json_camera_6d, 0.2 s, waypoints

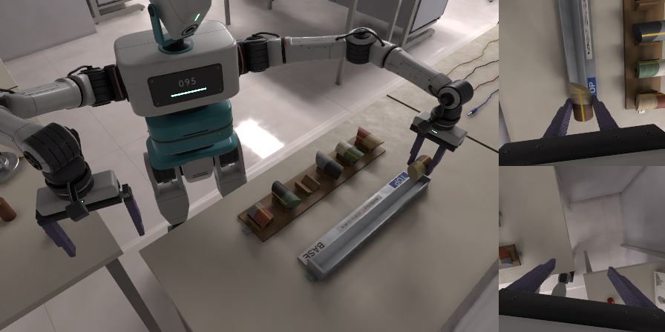R -296 151 718, 3 69 72, -94 26 -22, 128. L 518 -1 1050, 2 69 73, -66 -53 52, 47. Base. Camera 874, -3 -69 -72
{"right": {"position": [-0.296, 0.151, 0.718], "rotation": [0.344, 0.672, -0.656, -0.939, 0.265, -0.221], "gripper": 0.128}, "left": {"position": [0.518, -0.001, 1.050], "rotation": [-0.748, 0.494, -0.443, -0.663, -0.535, 0.524], "gripper": 0.047}, "base": [0.000, 0.000, 0.000]}

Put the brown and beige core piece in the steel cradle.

{"right": {"position": [-0.297, 0.151, 0.719], "rotation": [0.344, 0.672, -0.656, -0.939, 0.265, -0.220], "gripper": 0.128}, "left": {"position": [0.517, 0.013, 1.059], "rotation": [-0.748, 0.496, -0.441, -0.663, -0.529, 0.530], "gripper": 0.037}, "base": [0.000, 0.000, 0.000]}
